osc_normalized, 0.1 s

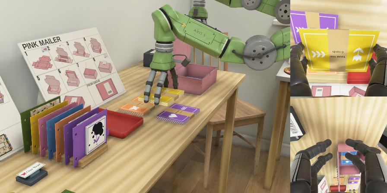R 597 -353 963, -3 16 -99, -100 0 3, 30, tips 19 -23 146, 18 23 147, -18 23 147, -18 -23 147. L 483 299 878, 0 2 -100, 0 100 2, 126, tips 18 80 143, 18 -79 143, -18 -79 144, -18 80 143. Base. Camera 25 1335 1278, 42 -84 -34, -89 -46 2

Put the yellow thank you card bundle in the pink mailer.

[0.000, 0.000, 0.000, 0.000, 0.000, 0.000, 0.52, 0.000, 0.000, 0.000, 0.000, 0.000, 0.000, 0.000, 0.000, 0.000, 0.000, 0.000, 0.000, 0.037, -0.169, 0.012, 0.000, 0.000, 0.000, -1.00, 0.000, 0.000, 0.000, 0.000, 0.000, 0.000, 0.000, 0.000, 0.000, 0.000, 0.000, 0.000, 0.000, 0.000, 0.000]
